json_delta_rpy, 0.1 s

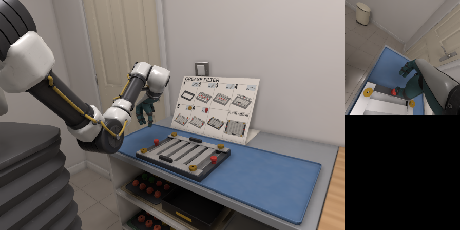R 537 -138 981, 0 0 -100, 48 88 0, 36, tips 15 21 124, 24 72 125, 7 72 125, -10 40 66, -21 39 60. Base. Camera -228 -583 1284, 88 37 -30, 36 -93 -7

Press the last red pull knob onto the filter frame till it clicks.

{"arm": {"position": {"x": -7.9, "y": 9.1, "z": 6.8}, "grip": 0.38}}
